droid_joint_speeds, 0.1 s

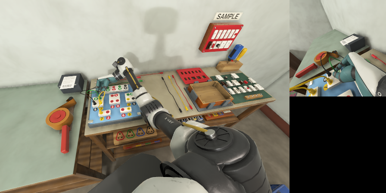R joints 46 13 69 74 -94 2, 578 -119 85, -44 72 -53, 86 50 -3, 0, tips 17 38 125, 16 54 126, 6 45 63, -10 43 56, -22 41 51. Torso joints 284. Base. Head -38 46. Camera 94 -51 579, 48 -42 -77, -61 -79 5

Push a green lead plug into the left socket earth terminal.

[0.01, 0.00, -0.08, 0.00, 0.02, -0.07, 1.00, 0.000, 0.000, 0.000, 0.000, 0.000, 0.000, 0.000, 0.000, 0.000, 0.000, 0.000, 0.000, 0.000, 0.000, 0.000, -0.001, 0.000, 0.000, 0.00, 0.00, 0.00]
